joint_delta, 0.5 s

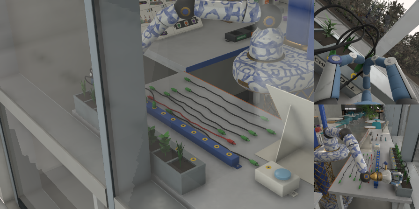R joints 41 76 -5 63 114 67 -56, 723 -329 142, 96 26 -10, 27 -96 10, 2, tips 0 -14 132, 1 2 134, -10 5 132. Torso joints 576. Base. Camera 1569 1372 1013, -50 -73 -47, -81 58 -5

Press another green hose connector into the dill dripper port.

R498502501499503497499498t500505497i493495494m506497496 B500500500
